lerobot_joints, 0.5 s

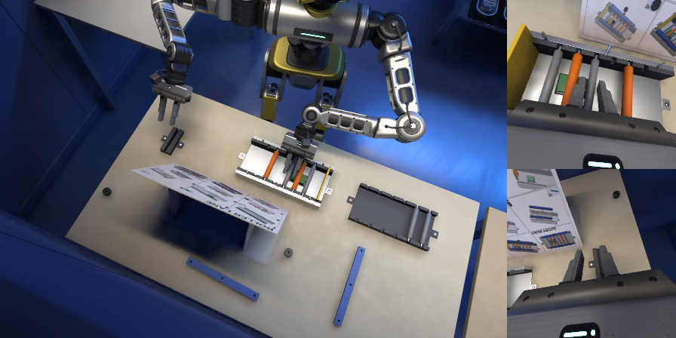R joints 108 103 -109 135 -127 61 51, 403 -403 1002, 70 -13 -70, -18 -98 0, 30. L joints 68 26 -95 119 -160 83 87, 446 15 884, 70 -15 -70, -21 -98 0, 23. Torso joints 406. Base. Camera 927 -18 1979, -39 -7 -92, -21 98 1
{"right_j1.pos": 108.3, "right_j2.pos": 103.2, "right_j3.pos": -108.7, "right_j4.pos": 135.5, "right_j5.pos": -127.3, "right_j6.pos": 60.7, "right_j7.pos": 51.4, "right_grip.pos": 27, "left_j1.pos": 67.7, "left_j2.pos": 25.7, "left_j3.pos": -94.9, "left_j4.pos": 118.7, "left_j5.pos": -160.0, "left_j6.pos": 82.8, "left_j7.pos": 86.8, "left_grip.pos": 21, "t1.pos": 406.1, "forward.pos": 0.0, "left.pos": 0.0, "turn_left.pos": 0.0}

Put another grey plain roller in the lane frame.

{"right_j1.pos": 108.3, "right_j2.pos": 103.2, "right_j3.pos": -108.6, "right_j4.pos": 135.5, "right_j5.pos": -127.3, "right_j6.pos": 60.8, "right_j7.pos": 51.4, "right_grip.pos": 27, "left_j1.pos": 72.2, "left_j2.pos": 35.6, "left_j3.pos": -89.6, "left_j4.pos": 126.1, "left_j5.pos": -152.2, "left_j6.pos": 82.2, "left_j7.pos": 81.5, "left_grip.pos": 21, "t1.pos": 406.0, "forward.pos": 0.0, "left.pos": 0.0, "turn_left.pos": 0.0}
